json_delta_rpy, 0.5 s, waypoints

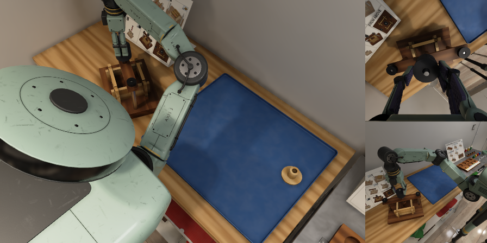R 539 419 256, 0 0 -100, -66 -75 0, 56. Base. Camera 54 -348 1046, 42 39 -82, 70 -71 2

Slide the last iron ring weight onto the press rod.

{"arm": {"position": {"x": -0.1, "y": -0.2, "z": 0.7}, "rotation": {"roll": -0.3, "pitch": -0.4, "yaw": 0.0}, "grip": 0.67}, "base": {"forward": -0.6, "left": 0.0, "turn_left": 0.0}}
